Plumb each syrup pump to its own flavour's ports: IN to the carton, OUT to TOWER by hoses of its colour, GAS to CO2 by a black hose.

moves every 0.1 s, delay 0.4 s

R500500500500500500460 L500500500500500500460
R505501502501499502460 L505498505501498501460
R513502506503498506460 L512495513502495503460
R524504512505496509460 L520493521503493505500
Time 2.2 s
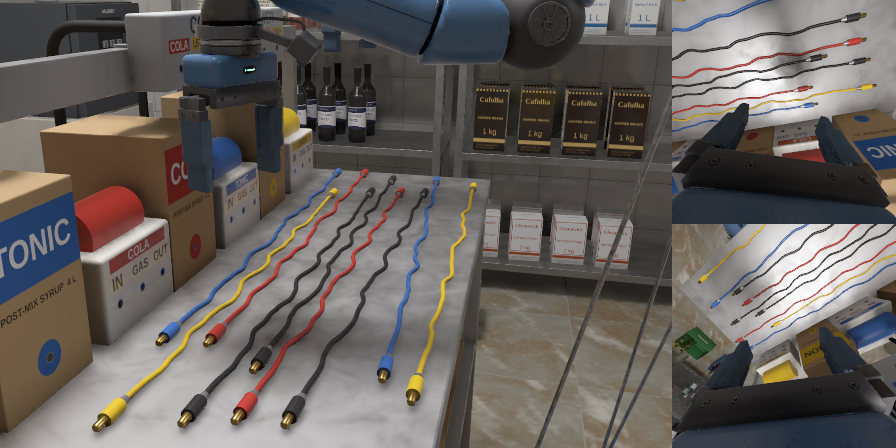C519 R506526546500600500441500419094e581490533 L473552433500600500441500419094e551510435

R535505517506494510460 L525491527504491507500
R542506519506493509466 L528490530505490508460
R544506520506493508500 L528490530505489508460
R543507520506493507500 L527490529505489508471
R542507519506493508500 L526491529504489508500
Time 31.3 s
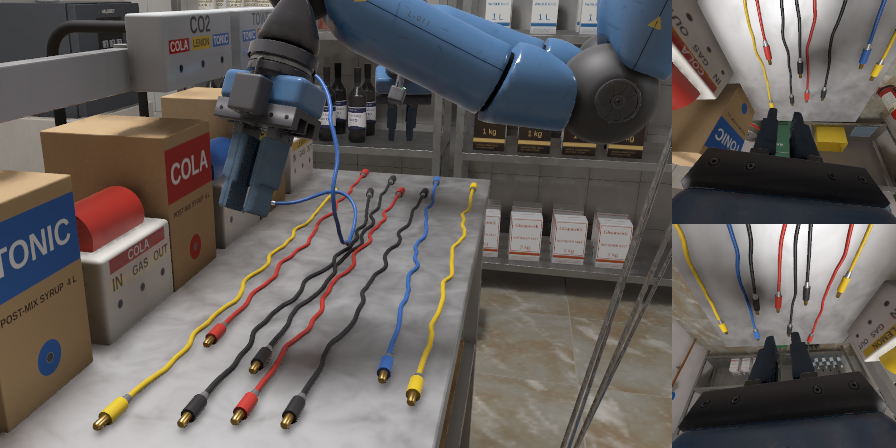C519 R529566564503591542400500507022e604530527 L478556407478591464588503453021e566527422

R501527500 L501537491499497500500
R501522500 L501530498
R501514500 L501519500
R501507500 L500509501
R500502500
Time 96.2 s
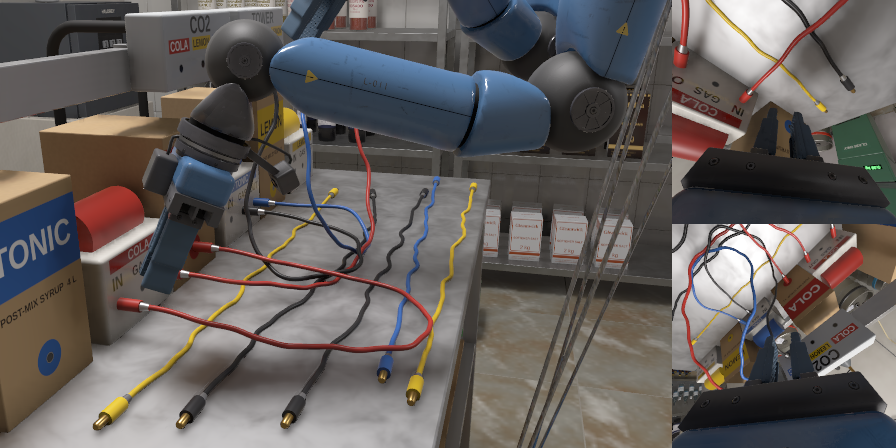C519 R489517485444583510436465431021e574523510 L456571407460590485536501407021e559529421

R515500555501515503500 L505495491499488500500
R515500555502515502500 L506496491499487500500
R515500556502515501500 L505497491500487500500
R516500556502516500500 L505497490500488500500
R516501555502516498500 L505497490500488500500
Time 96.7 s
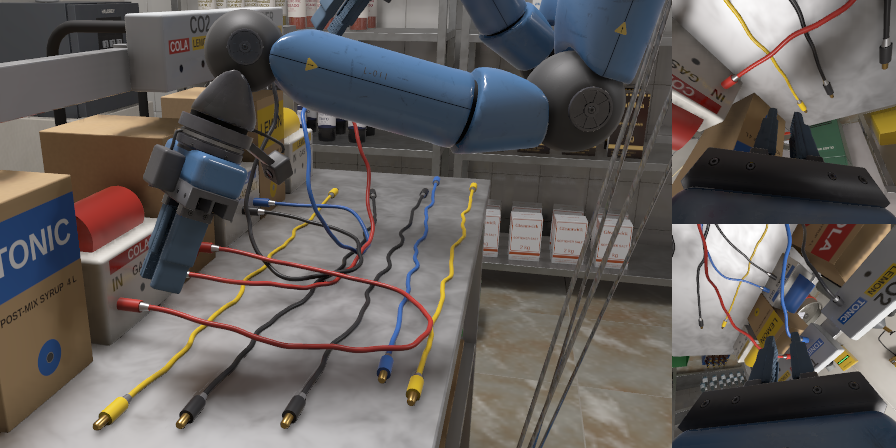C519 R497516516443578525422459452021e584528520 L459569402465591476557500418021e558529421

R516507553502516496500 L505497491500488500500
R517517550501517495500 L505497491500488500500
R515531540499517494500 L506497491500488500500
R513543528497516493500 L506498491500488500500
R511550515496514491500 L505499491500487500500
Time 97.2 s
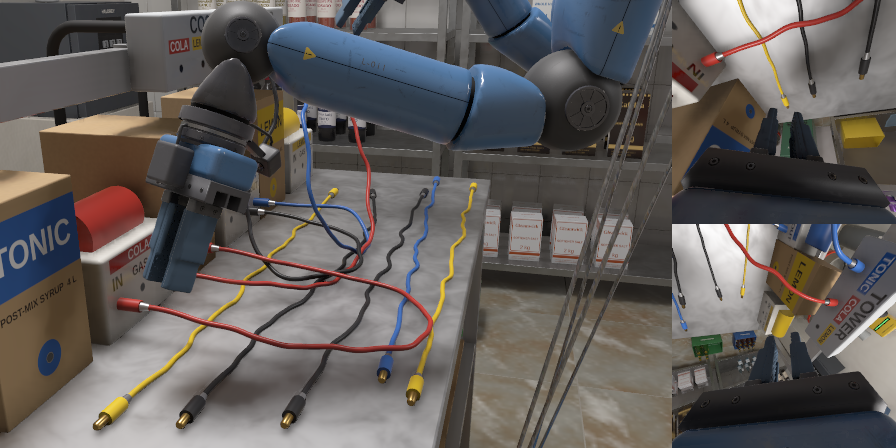C519 R506517547453577543412460475021e588529526 L462567397472591468575500434021e557528421

R509554505495512488500 L506500491500487499500
R508555502495511487500 L506502490500488499500
R508553501495510487500 L505504491500488500500
R507550500494508488500 L505508492500488500500
R505548500495506489500 L505514493500490500500
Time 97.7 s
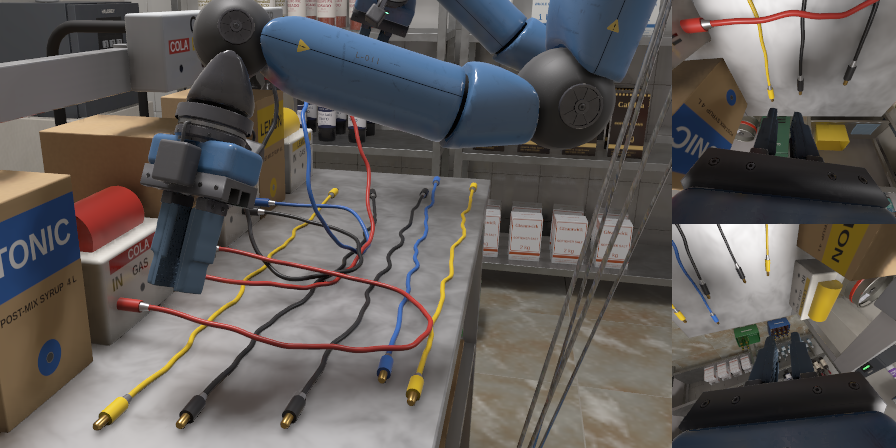C519 R513538563479585549404474504021e593530528 L465566392480591463589500454021e554528421

R504546501497504493500 L503522496500494500500
R502543500498502497500 L501526499
R501532499 L501521500
R500520499500500500500 L501513500
R500509499 L500506500
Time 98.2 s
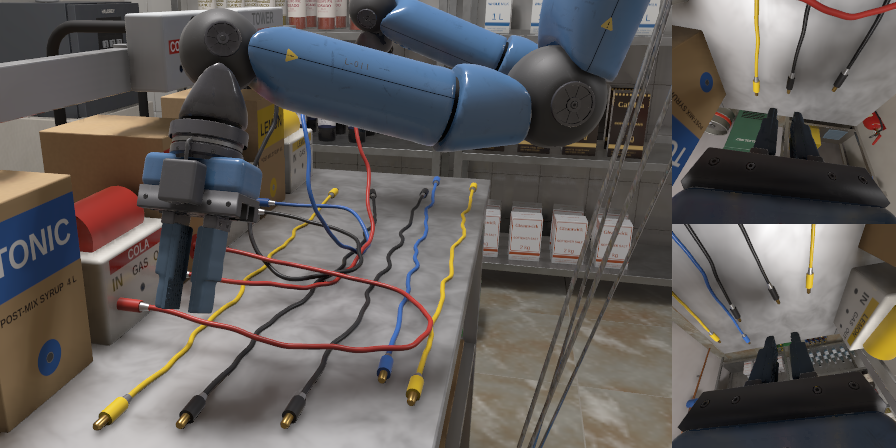C519 R516567564507590542402498521021e590530529 L468572387489591459597500474021e553527420

R500502500
hold
hold
hold
hold
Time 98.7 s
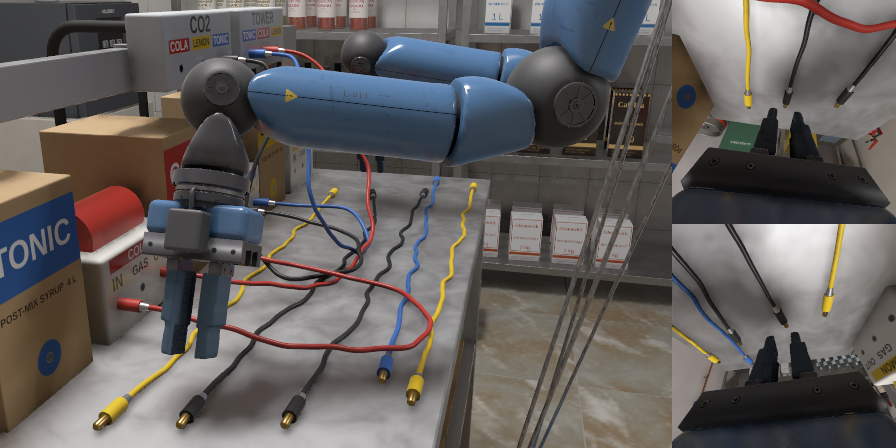C519 R517580563509591541402500522021e591530529 L468580387489591459597500475021e553527420

hold
R501498499
hold
R501499499
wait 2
R500507499500494500500 L502513498
R500514497500487500500 L503526496500499500500
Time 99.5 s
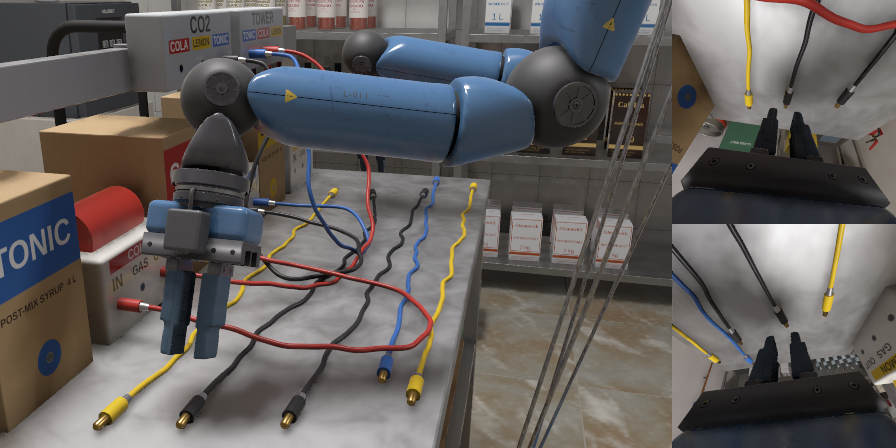C519 R517580563509591541402500522021e591530529 L468580387489591459597500474021e553527420

R500515496500485500500 L503525497
R499515497500486500500 L501517499
R500516498500491500500 L500512500
R500515499 L500509500
R500512500 L500505500
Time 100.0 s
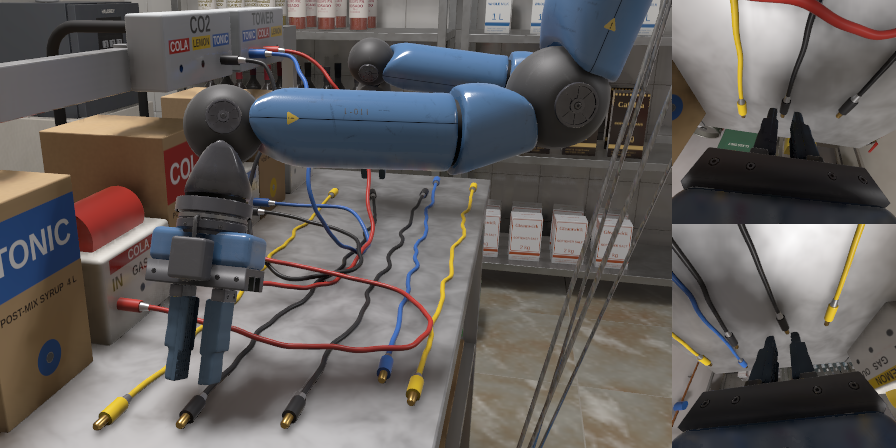C519 R517585562503591542400500507021e595530528 L469588386490591459597500475021e554527420

R500509500
R500505500
hold
hold
hold
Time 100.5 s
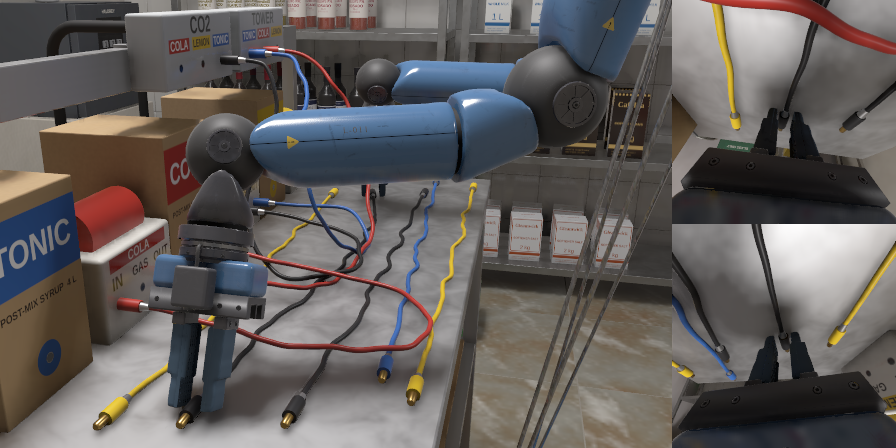C519 R517592562500591542400500499021e596531528 L468593386490591459597500475021e553527420

hold
R500500500500500500479 L500500500500500500479
hold
hold
hold
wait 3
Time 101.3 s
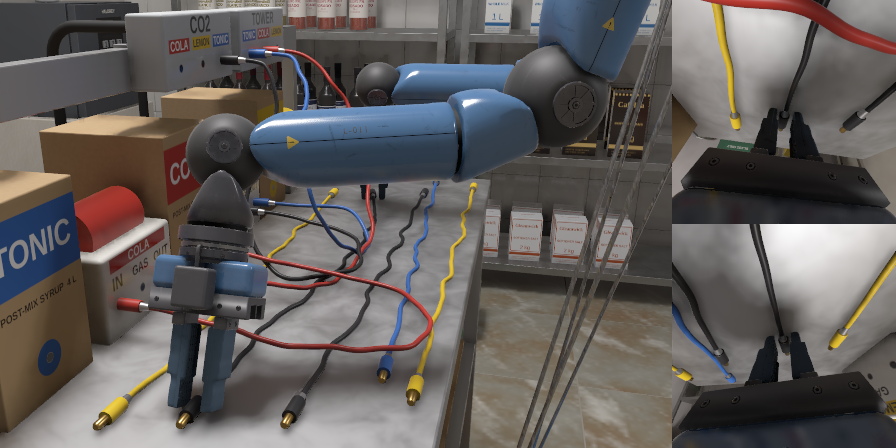C519 R517593562500591542400500499014e596531528 L468593386490591459597500475021e553527420

hold
R508489498 L509488498499501498500
R517478496 L519476495499502496500
R527471493500501500500 L530470492498504494500
R535469490 L540468489497505492500
R540472489500501500500 L547471487497505490500
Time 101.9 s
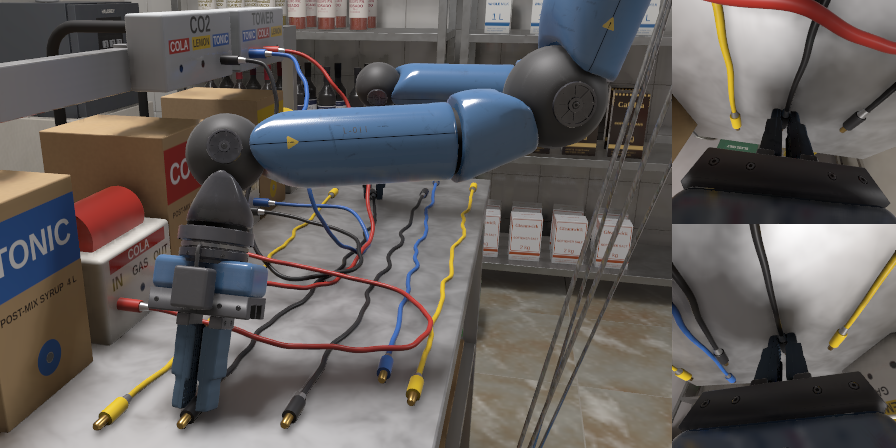C519 R518591561500591542400500499012e598531528 L470591386490591459597499475012e554528420

R543477489 L550477486496506489500
R546482489500502499500 L551481486495506489500
R547484488 L552482485495506489500
R545483486 L551480489496509489500
R539480484500499500500 L547478496497511490500
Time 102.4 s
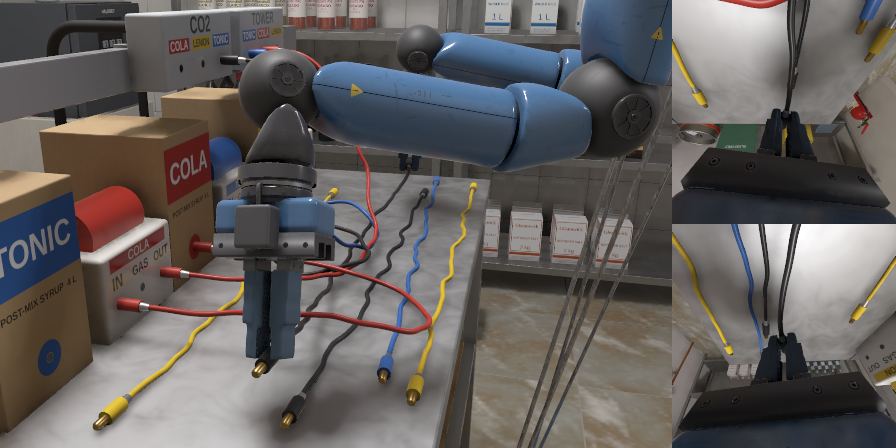C519 R537575556499591542400499500012e617530526 L492575380500590455592483466012e570531421

R514474482500494500500 L532475509499513494500
R485470480501489501500 L514473521501514499500
R462472482501488504500 L498477527503515502500
R451475484501487506500 L487484527504515504500
R449474484501487506500 L482490524503515506500
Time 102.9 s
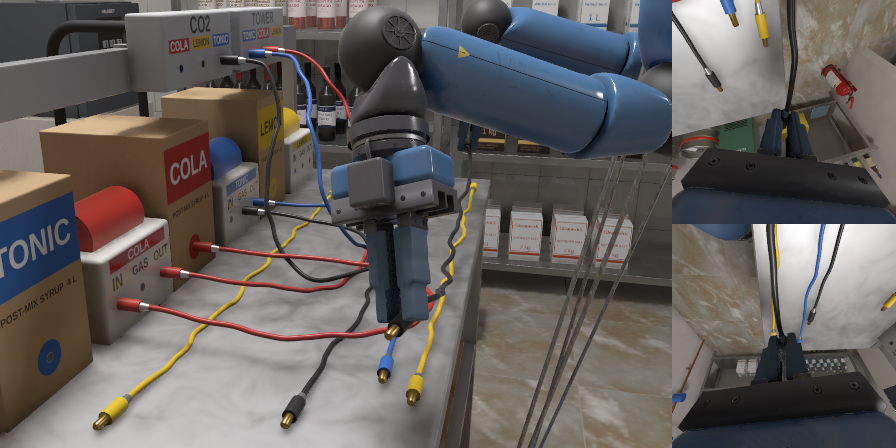C519 R557564548498591542400499497012e636526530 L517563378505586450580467450012e589530425

R452472483501487506500 L481495521503515507500
R457470482500486508500 L481498519503515506500
R459468481500486510500 L480501518503516504500
R461465480499486509500 L479503517504516503500
R462464478499485506500 L478505516504516502500
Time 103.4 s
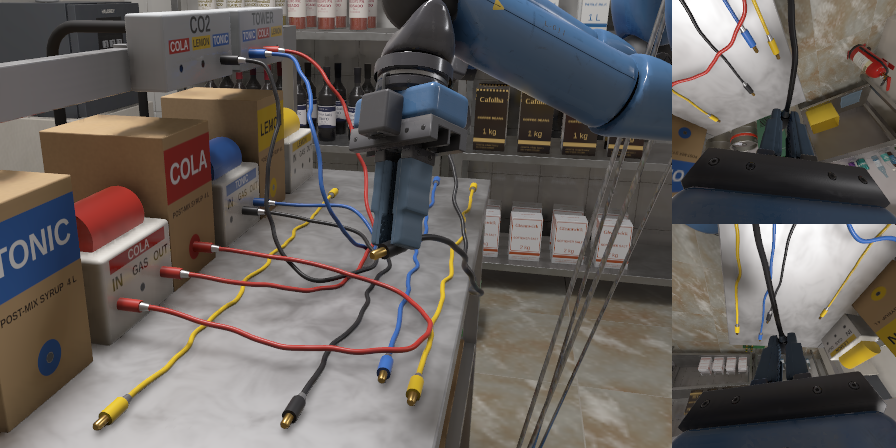C519 R533549538479589541404490473012e616530529 L511555392484588456565476428012e596529424

R462465477499485506500 L477507515504516502500
R463466476499485508500 L477508514504516502500
R466469470498485507500 L478508513504516501500
R469473463498484505500 L479507514504517501500
R473481456497483503500 L479508514504517501500
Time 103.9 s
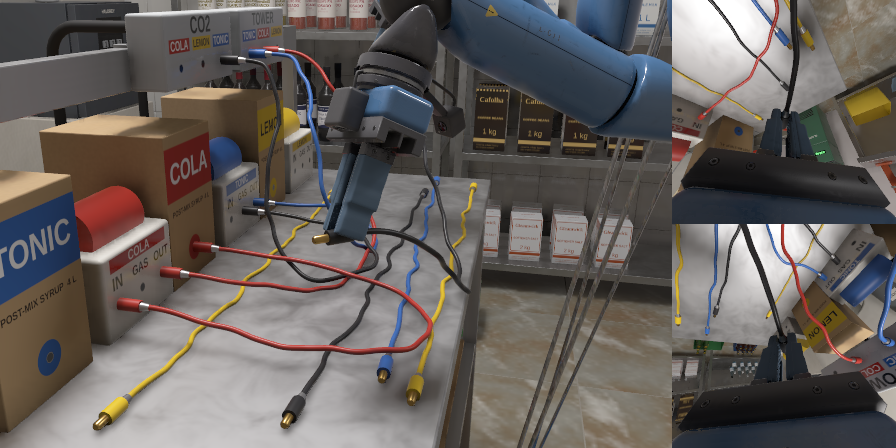C519 R511530526456584531418476448012e596531525 L499557401467589469541484410012e594530424

R477489450497483501500 L478508514504516501500
R482495447498484498500 L478509515504516501500
R487501446498484496500 L477509515504516501500
R495508448497483495500 L475510515504516500500
R503515453497483495500 L473512515503516499500
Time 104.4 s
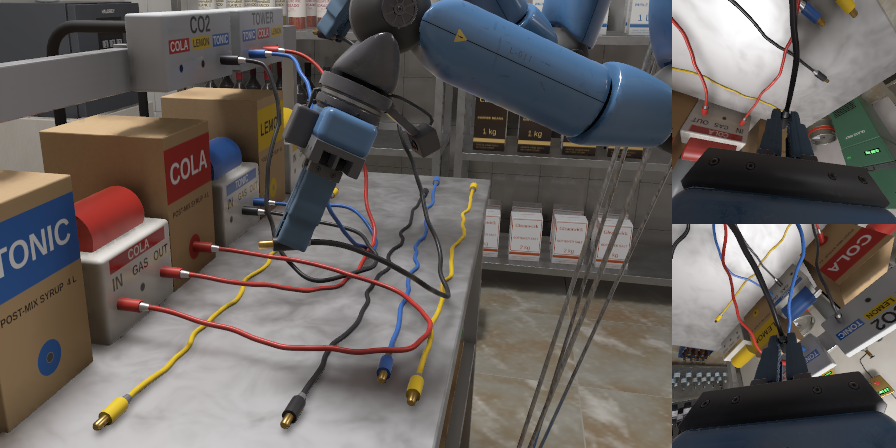C519 R495517504443581511440468427012e580527517 L487562409459590488511492401012e587531424

R513525464497482496500 L470514516503514500500
R518532477497483498500 L467516516503511500500
R501527492497487499500 L467517514502507500500
R481518502497492500500 L469517511
R475509505498496500500 L476514507
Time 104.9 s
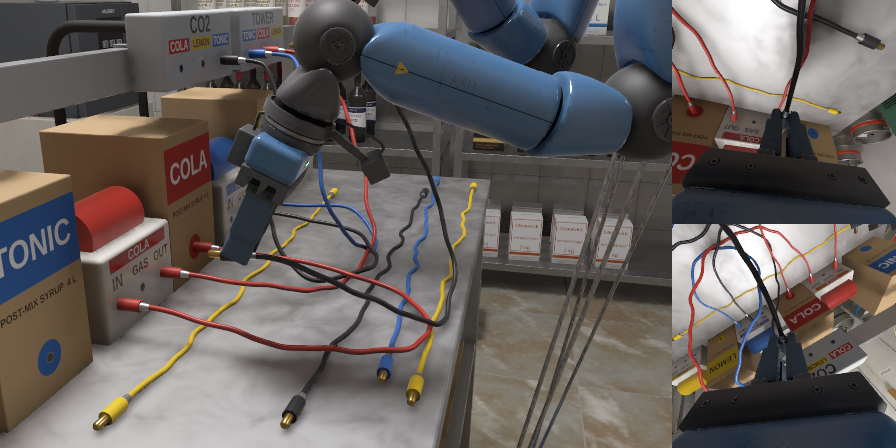C519 R494523477449586491464469412012e577525512 L471569417458591507481499402012e574531422

R481503505 L484509503
R490499503 L492504501
hold
R502499500
hold
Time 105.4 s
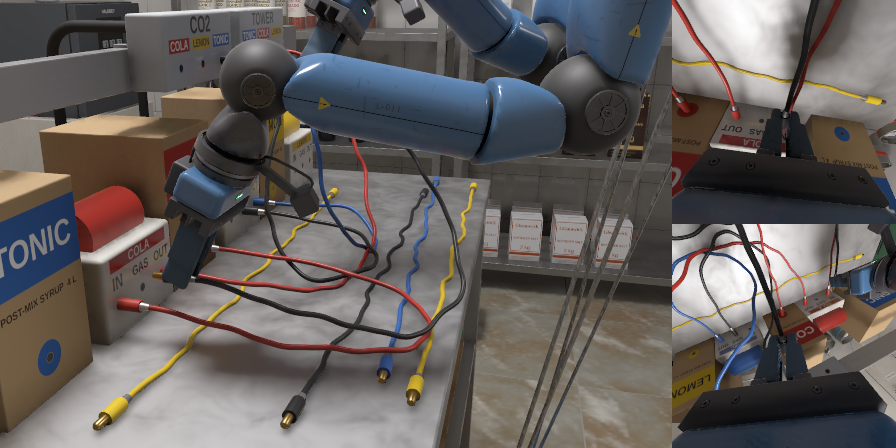C519 R487532476452586480476466409012e577525515 L456577422459590511475500403012e561529421

hold
hold
hold
hold
L500505509
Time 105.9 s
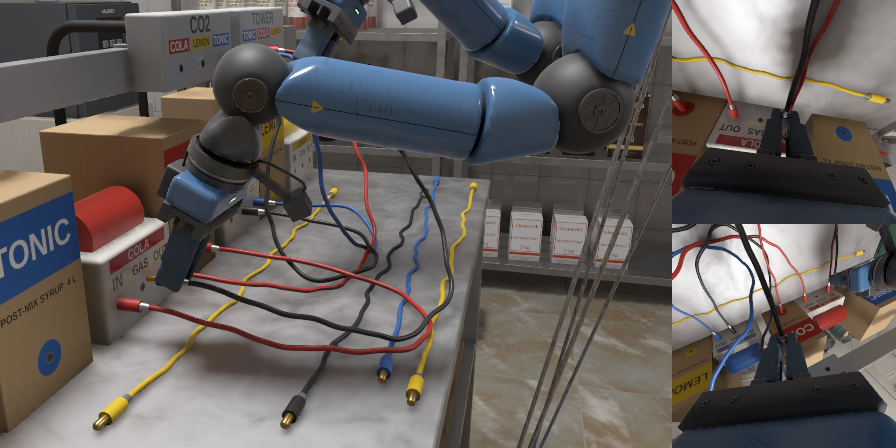C519 R487532476452585480476466409012e576525515 L456577422459590511475500403012e560529421

L499511518
L498512521
L497512521500500499500
L494509515
L491505508
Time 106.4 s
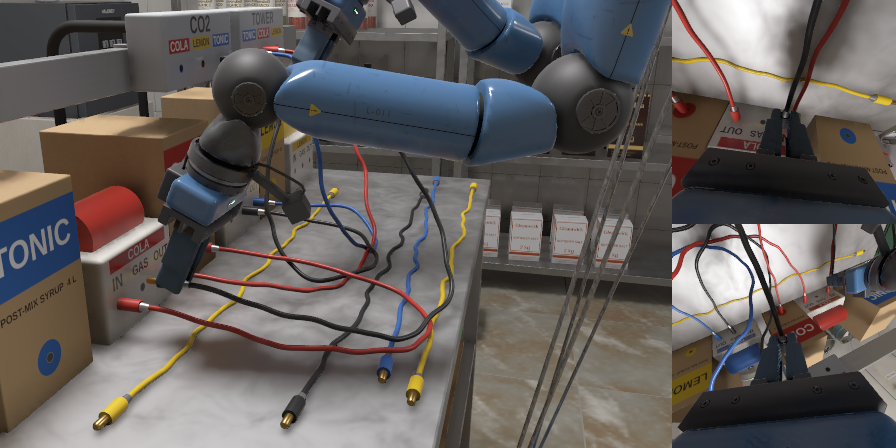C519 R487532476452585480476466409012e576525515 L456580426459590511475500403012e560529422

L490503505
L490502503
L489500503500500501500
L489498503500500502500
L491498502
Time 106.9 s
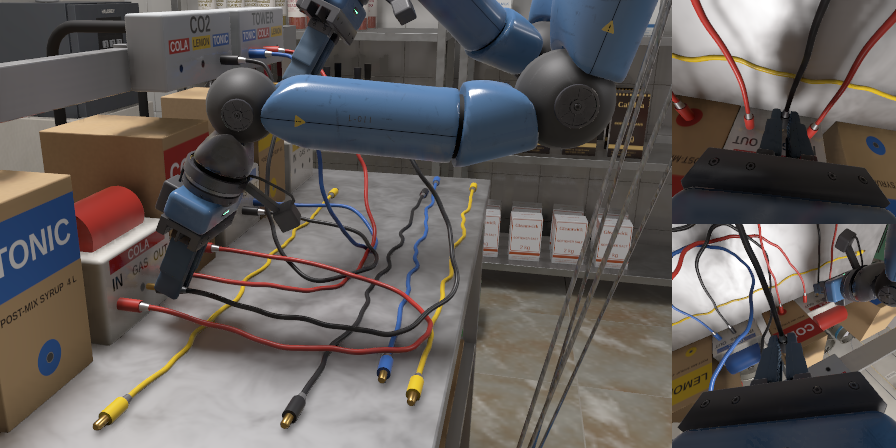C519 R487532476452585480476466409012e576525515 L452584433460591511475500403012e555528424

L493498501
hold
hold
L489497502501500503500
L485497504501500504500
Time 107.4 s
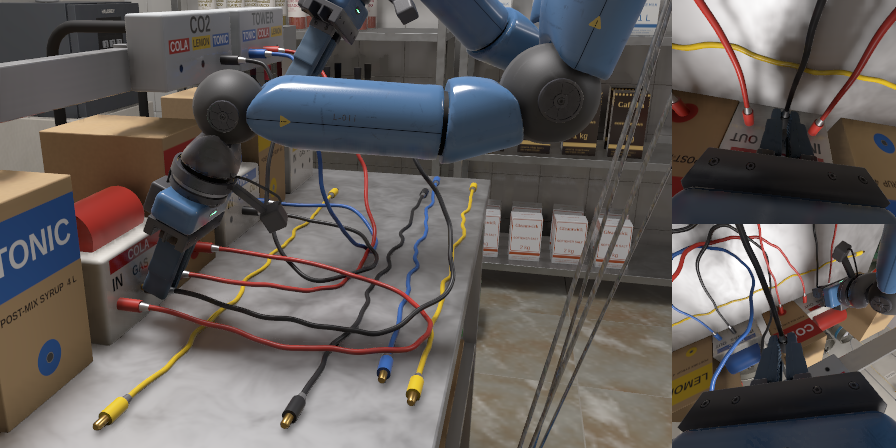C519 R487532476452585480476466409012e576525515 L449584434460591511475500403012e552527424

L483496504
L482496504501500505500
L482496504
L480495504
hold
hold
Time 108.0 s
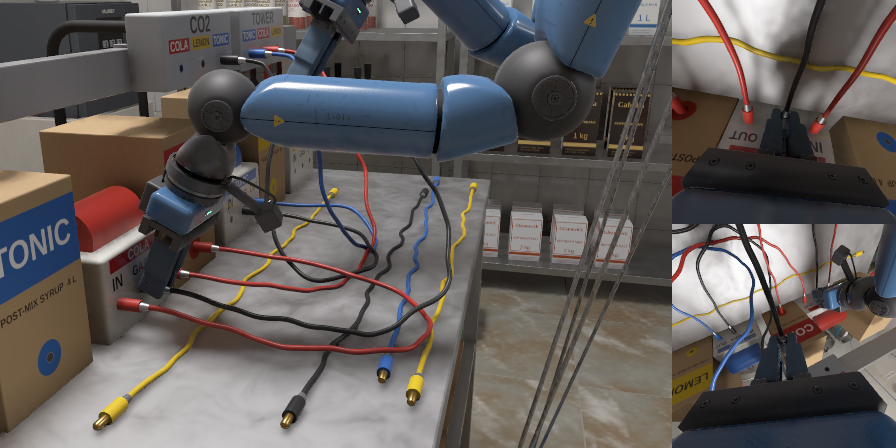C519 R488532476452585480476466409012e576525514 L448584434460591511475500403012e551526424

L488497503500500505500
L494498501500500503500
L498499500500501501500
L501500500
hold
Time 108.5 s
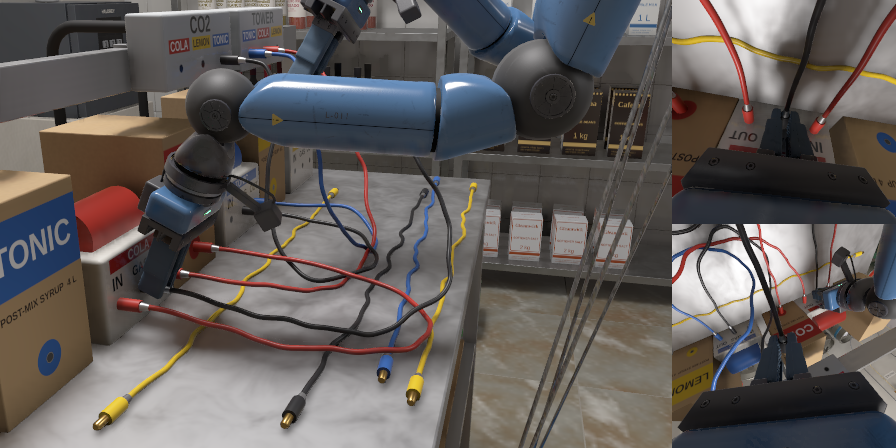C519 R488532476452585480476466409012e576525515 L448584434460591510475500403012e550526424

L499500501
hold
hold
hold
hold
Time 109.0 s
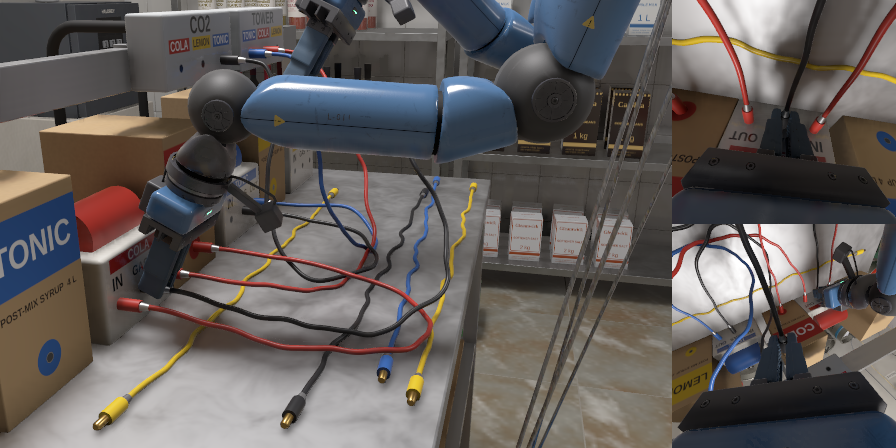C519 R486532477452585480476466409012e576525515 L448584434459591510474500403012e551527424

L500500500500500500510
L500500500500500500509
hold
hold
hold
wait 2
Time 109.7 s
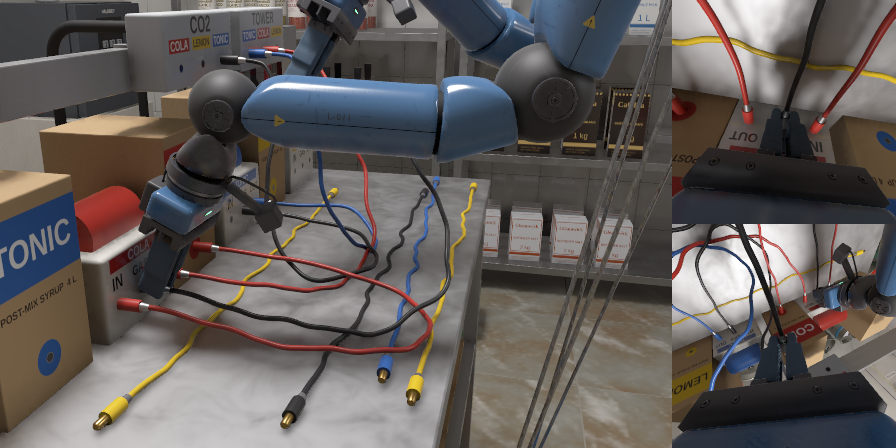C519 R487532477452585480476466409012e576525515 L448584434459591510474500403012e552527424

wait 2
R494496499 L505491499
R487491498 L511482495500499500500
R482487498 L516479483500494500500
R478485497 L519480470500489500500
R476485497 L521484462500485500500
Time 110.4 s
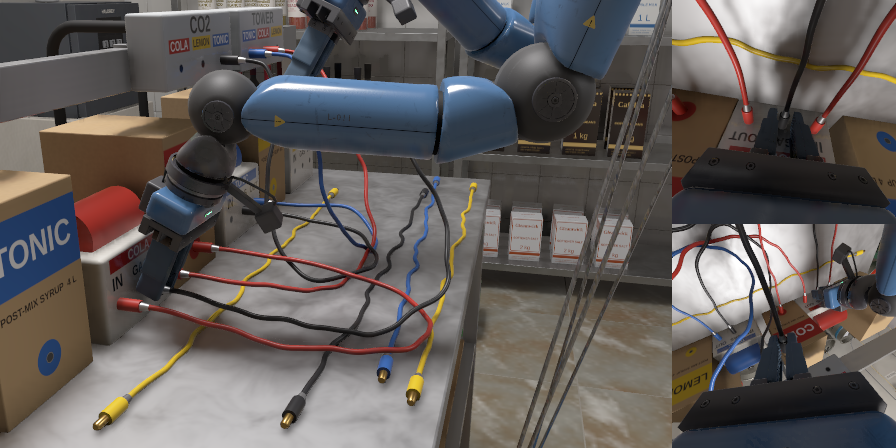C519 R485531476452585480476466409012e575525514 L449583434459591510474500403021e553527424

R478485497 L519488460500484500500
R483488498 L514492468500487500500
R489492499 L509495479500491500500
R495496500 L505498490
hold
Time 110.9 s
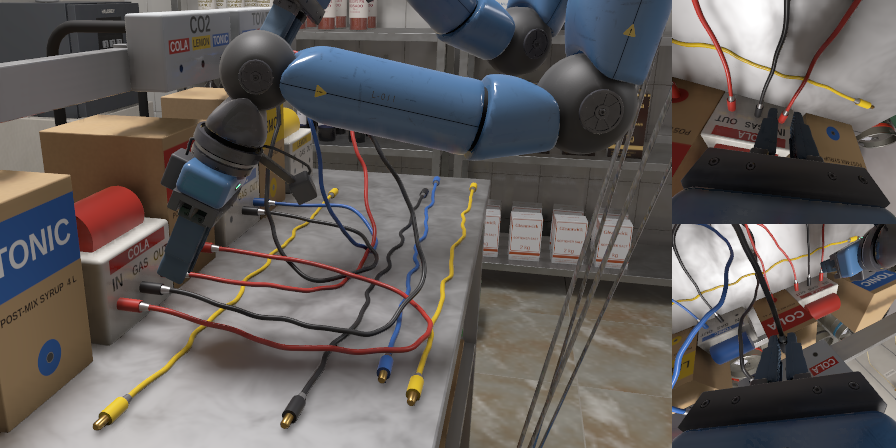C519 R474524475452586480476466409012e563519510 L459573418458591502495500400021e563530422

hold
hold
L500500500500499500500
hold
R500500500
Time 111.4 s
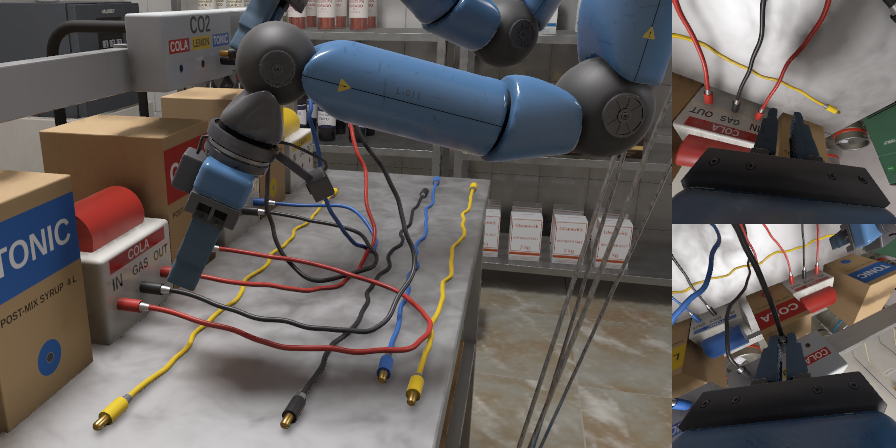C519 R471522474452585480476466409012e560517510 L462572412458591499503500400021e565530421

hold
R499500499
R494502491
R488503482
R486504478500500501500
R485504479
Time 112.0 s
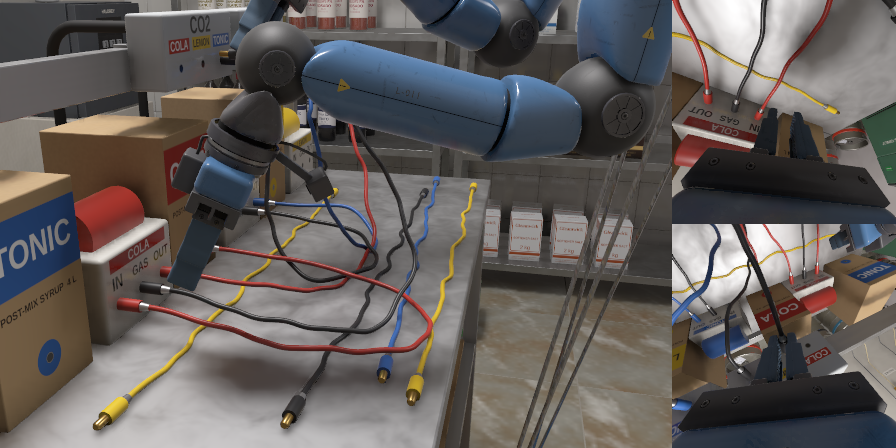C519 R470522474452585480476466409012e560517510 L462572412458591498504500400021e565530421

R487504488
R488503497
R489504502 L500499501
R490502504
R489501504500501501500
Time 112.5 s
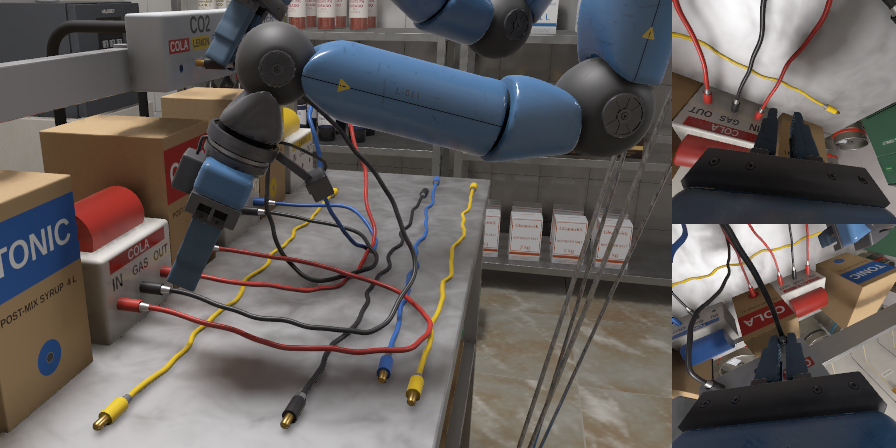C519 R463524465451585481476466409012e556513505 L462572412458591498504500400021e565530421

R489500504
R492500503501501501500
hold
hold
hold
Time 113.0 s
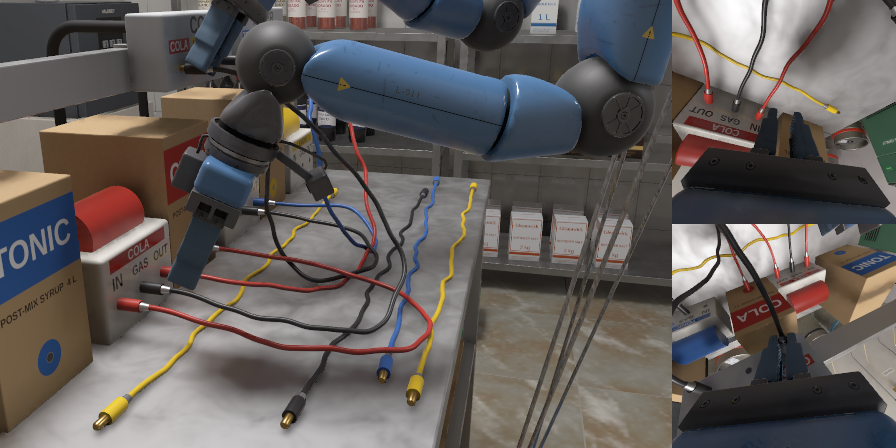C519 R458525466451585480476465409012e553511505 L462572412458591498504500400021e565530421

R491499504500501502500
R488499505
R485499506
R485499506500502503500
R485499507500502504500
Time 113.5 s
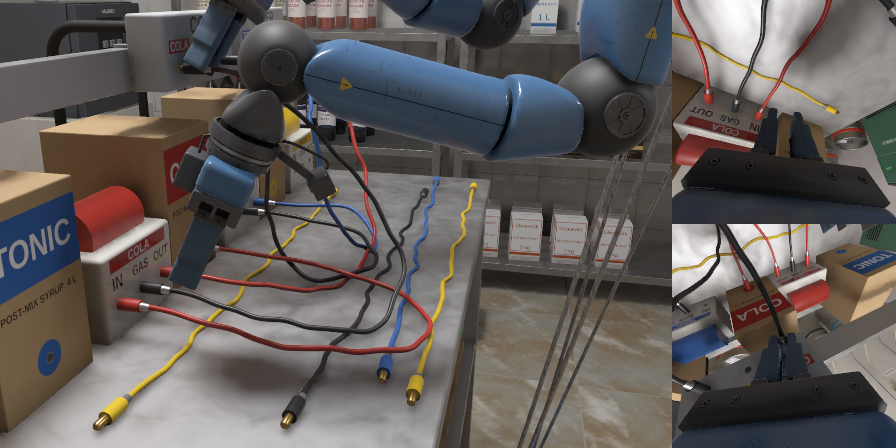C519 R457526466451585481476466409012e552510505 L462572412458591498504500400021e565530421

R484499507
R483499507501502504500
hold
hold
R489499504500502503500
